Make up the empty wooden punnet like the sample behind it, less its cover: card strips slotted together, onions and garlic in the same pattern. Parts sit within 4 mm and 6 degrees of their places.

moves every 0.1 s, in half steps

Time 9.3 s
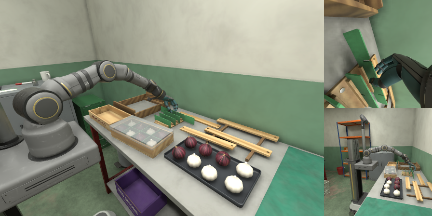C523 R515600473533587463573501568021t513523605i518556606m504556605e437525414

hold
R502506498
hold
Rt500503500i500496500m500497500
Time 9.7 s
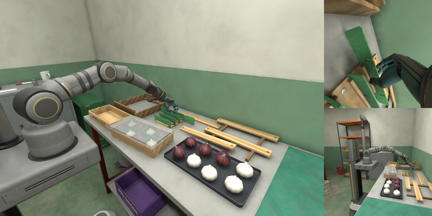C523 R516602472533587463573501568021t513523605i518556606m504556605e438527414

Rt500505500i500494500m500495500
Rt500505500i500493500m500495500
R500498498t500505500i500493500m500495500
Rt500505500i500493499m500495500
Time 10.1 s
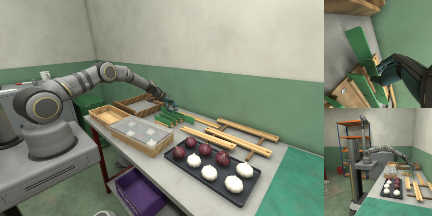C523 R516602472533587463573501568008t513529605i518548606m504550605e438526414

Rt500505500i500493499m500495500
Rt500505500m500495500
Rt500502500i500498500m500495500
Rt500502499i500498499m500500499
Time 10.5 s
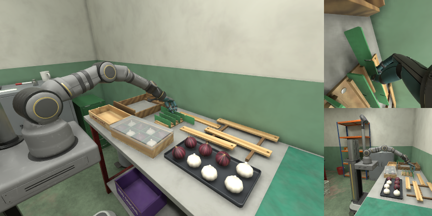C523 R516602472533587463573500568001t513531605i518544606m504545606e438526414

Rt500506498i499495498m500500499
Rt501511496i499493497m500499498
Rt501512496i499492497m500497499
R500496500
